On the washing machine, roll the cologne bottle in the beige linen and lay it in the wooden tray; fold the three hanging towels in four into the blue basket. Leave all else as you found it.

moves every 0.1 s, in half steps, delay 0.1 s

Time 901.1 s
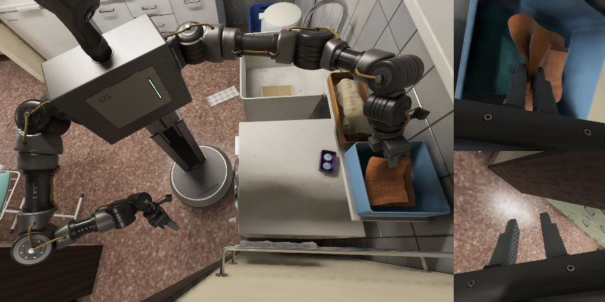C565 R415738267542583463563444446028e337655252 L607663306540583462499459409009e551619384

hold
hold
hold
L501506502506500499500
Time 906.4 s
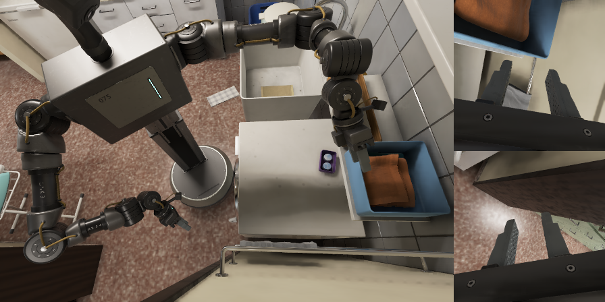C565 R431734267552575460555434448031e344658253 L575647300537568437499433426044e553616402

R563476498494500483500 L433510478482508508500
R565472497492500484500 L437516474483512510500
R569470497492500484500 L439524464484516512500
R568468495492500484503e554492502 L442534454483518515500
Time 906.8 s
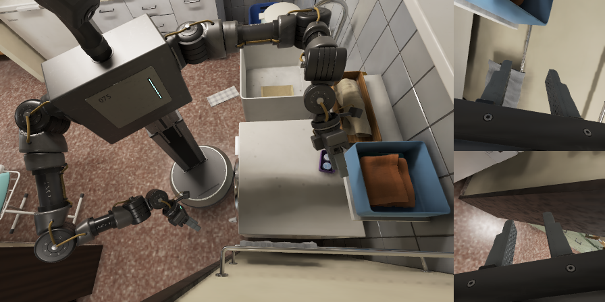C565 R443730267559568457548427451035e351659253 L561649296530562428499424435044e553619405

R572464493492500482500e556488503 L442542445483520516500
R572460493492500482500e556486503 L445548442483522516500
R572460493492502482500e556488507 L449548442483522515500
R569458492492502482500 L456550443482520513500
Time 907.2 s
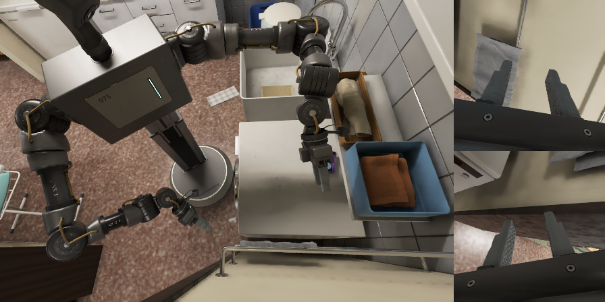C565 R457723266566558453539420455038e361657254 L550656286514556418499418443044e553626403

R570454490491500480500 L467548447483518510500
R568454491492500482503 L479548450484514508500
R568452491492500482500 L491546456485510505500
R566450491490502483505 L496546458486508504500
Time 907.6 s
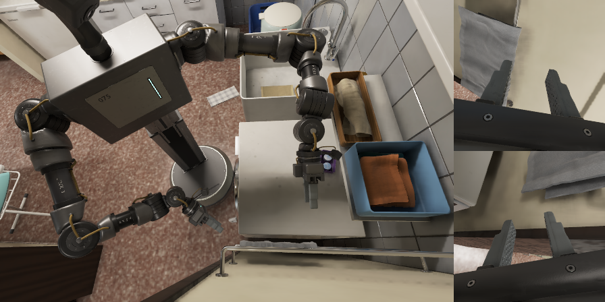C565 R470715264573547450529413459038e372655255 L543665276500547412499412453044e551635399

R562450491490502483500 L500546458486508502500
R558450493490502483500e550480512 L503548459486506502500
R556450492492500482500e545482512 L501550460486506502500
R554452493492500484500e543482513 L501550460486504502500
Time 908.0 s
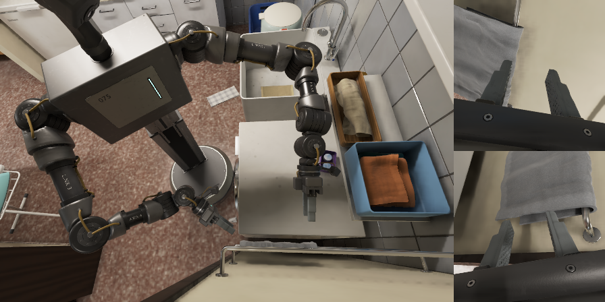C565 R483705262577535447518408465043e381653258 L543674267495538408499408462044e549643394

R549454493493500485500 L502548462487504501500
R546454494491502486503 L501546464487504501500
R543454493491502486500 L502538471490502502500
R540456497493502485500 L502532475492502502500
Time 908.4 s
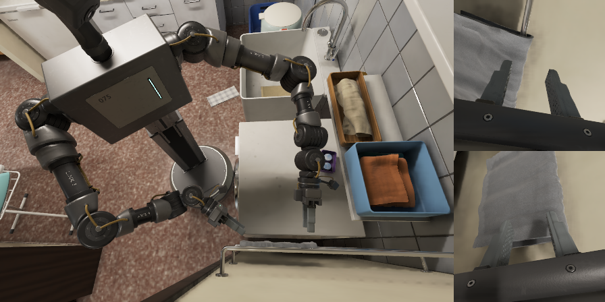C565 R493696261580525445508405470043e389650260 L544684260491530405499405470044e546652388

R533462496494500487500 L503524483
R523472498496500491500 L500516487496502500500
R513484499 L499508494
R504492500
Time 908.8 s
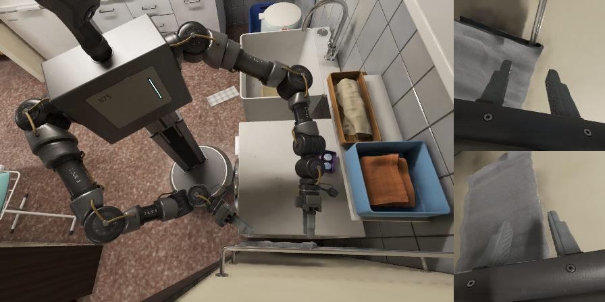C565 R500689260581516443500404473046e394648263 L544689256490526404499404474044e543656384

hold
hold
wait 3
R499502498
hold
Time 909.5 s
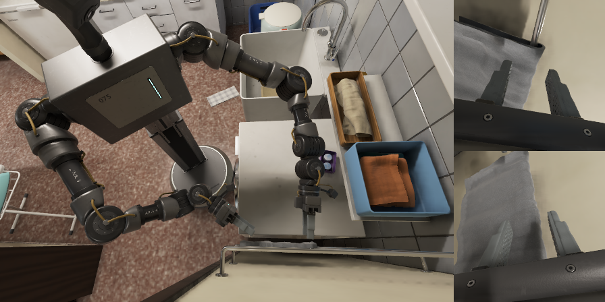C565 R500688260581515443500404474046e394648263 L544689256489526404499403474044e543657384

hold
hold
R498500496 L498500496
R498502490 L498502492
R498504481 L498504486
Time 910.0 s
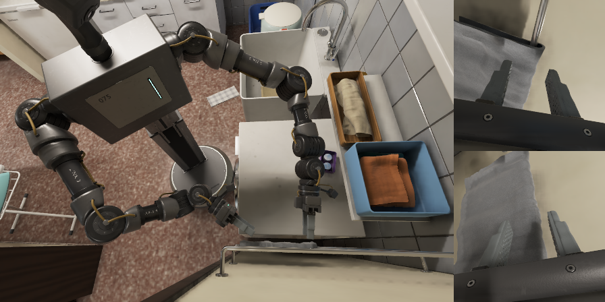C565 R500689260581515443500404474046e394648263 L544689256490526404499403474044e543657384

R497508475 L497506479
R497508469 L495506476
R496510467e490498493 L494506472
R496508467 L497506475
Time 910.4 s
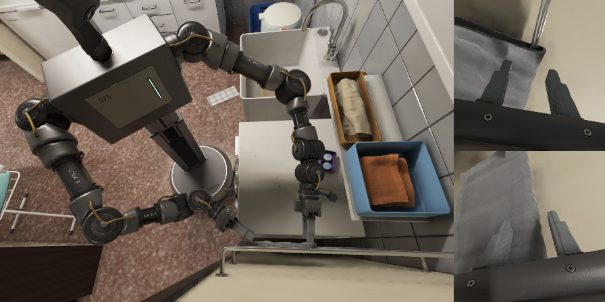C565 R500690255581515443500404474046e392649262 L544690252489526404499403474044e541657380

R497506470 L495506476
R497506475 L499504483
R498504486 L499502487
R498502492 L499500494
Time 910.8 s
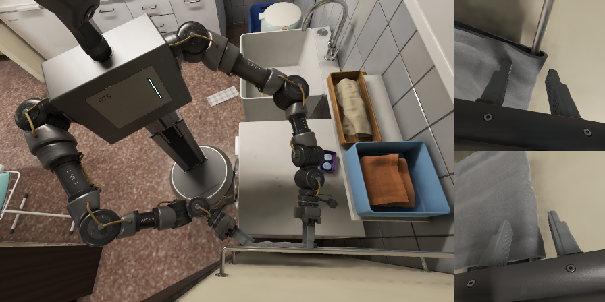C565 R499691249581515443500404474046e390649261 L543692247489526404499403474044e540658375

hold
hold
hold
hold
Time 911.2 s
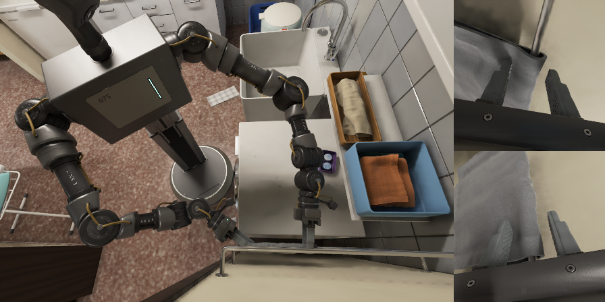C565 R499692248581515443500404474046e390649261 L543692247489526404499403474044e539658374

R498500501499500498497 L500500500500500500497
R498500501499500498496 L500500500500500500496
hold
R500498500500500500497 L498500501500500500497
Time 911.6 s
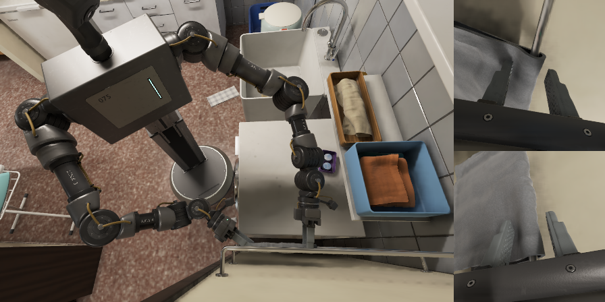C565 R499692248581515443499403474042e390649261 L543692247489526404499403474040e539658374

hold
R500500500500500500497 L500500500500500500497
R500500500
R500500500500500500497 L500498500500500500497
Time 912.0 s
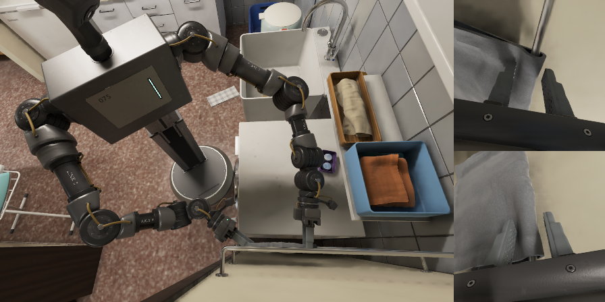C565 R499692248581515443499403474036e390649261 L543692247489526404499403474034e539658374

hold
R500498500500500500497 L498500501500500500497
L500500500
R500500500500500500497 L500500500500500500497
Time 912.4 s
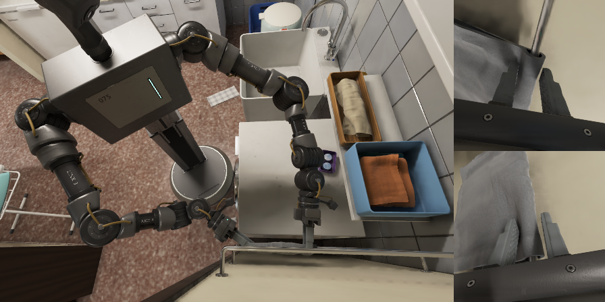C565 R499692248581515443499403474030e390649261 L543692247489526404500403474028e539658374

hold
R498500501500500500497 L498500501500500500497
hold
R498498501500500500497 L500500500500500500497
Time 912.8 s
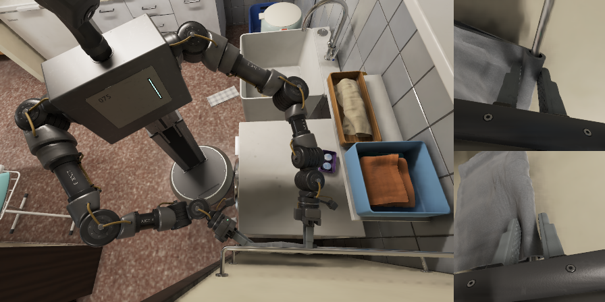C565 R499692248581515443499403474024e390649261 L543692247489526404500403474022e539658374

R500500500 L500498500
R500500500500500500497 L500500500500500500497
hold
R500498500500500500497 L500500500500500500497
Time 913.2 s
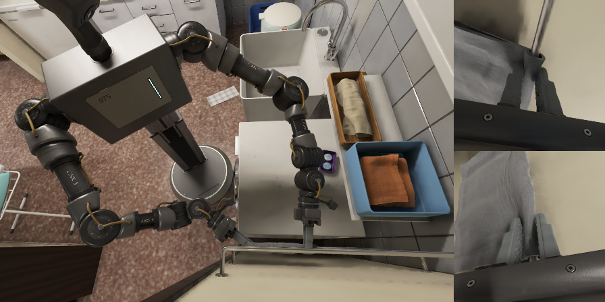C565 R499692248581515443500403474019e390649261 L543692247489526404500403474017e539658374

hold
R500498500500500500497
hold
hold
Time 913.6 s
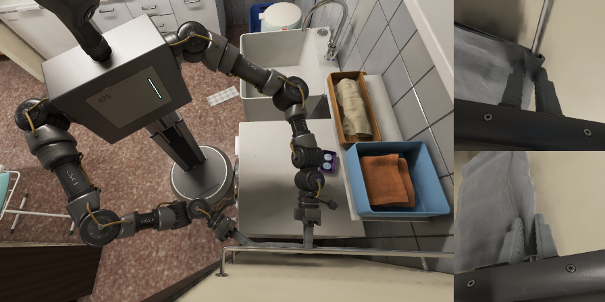C565 R499692248581515443500404474015e390649261 L543692247489526404500403474015e539658374

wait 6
R500496500
hold
hold
R500494500 L498500501
R501494502 L499500503
R502494504 L500498504
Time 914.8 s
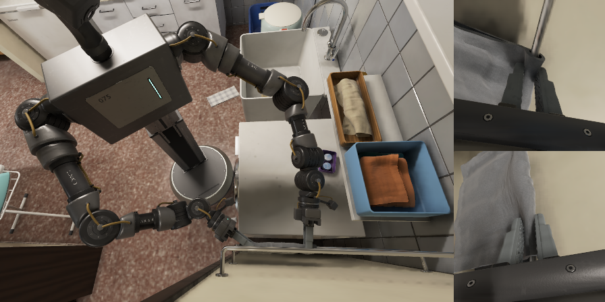C565 R499692248581516443500404473015e390649261 L543692247489526404500403474015e539658374

R501494506 L499498507
R500492509 L500498509
R501492511 L500496513
R499492512 L499496516
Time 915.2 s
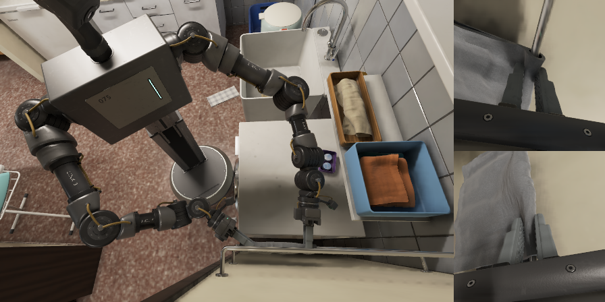C565 R499692249581516443500404473015e390649261 L543692247489526404500403474015e539658375

R500492513 L499496518
R498492514 L499496516
R500492515 L499496516
R500492513 L499494512500500500497
